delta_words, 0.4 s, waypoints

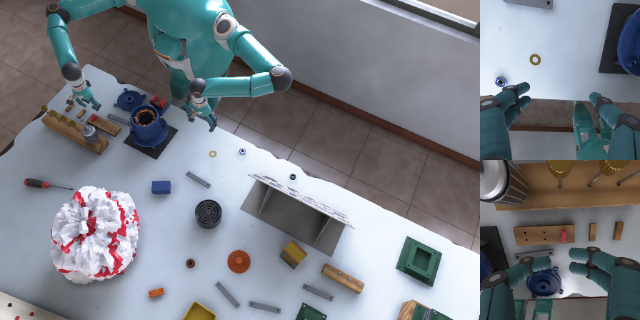R -604 1410 984, 0 100 2, -88 0 47, 24, tips 0 -21 129, 12 20 130, -12 20 131. L -113 1377 892, -1 100 1, -88 -1 47, 91, tips 0 55 145, 12 -54 146, -12 -54 147. Base. Camera 1529, 3 89 46, 100 -4 0

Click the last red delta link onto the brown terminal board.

R left 14 down 97 away 1 tipaway 0t500499500i500500500m500500500 L right 0 open 1t500500500i500500500m500500500 B500500500
